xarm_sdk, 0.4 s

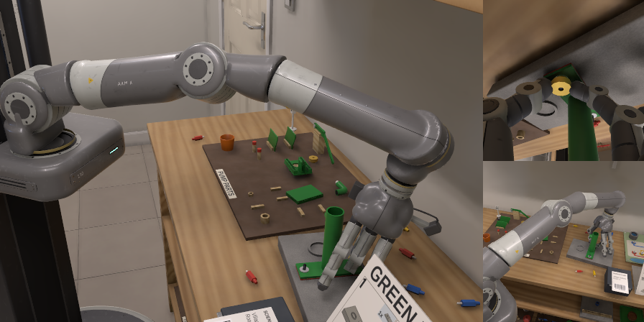R 746 22 59, -30 3 -95, -10 -100 0, 19, tips 0 -25 175, 30 106 170, 0 17 176, -30 109 169. Camera 818 -793 675, -31 83 -46, 94 35 0
arm.set_servo_cartesian([745.7, 21.8, 59.4, -179.9, 17.3, -5.6])
arm.set_gripper_position(105)
arm.move_thumb(0.0, -25.2, 174.7)
arm.move_index(30.3, 106.0, 170.2)
arm.move_middle(0.0, 17.0, 175.6)
arm.move_ring(-30.3, 108.9, 169.4)

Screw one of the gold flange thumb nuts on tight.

arm.set_servo_cartesian([745.1, 21.2, 59.3, -180.0, 17.3, -21.5])
arm.set_gripper_position(109)
arm.move_thumb(0.0, -25.9, 174.7)
arm.move_index(30.3, 109.0, 168.0)
arm.move_middle(0.0, 18.3, 176.5)
arm.move_ring(-30.3, 112.4, 167.1)
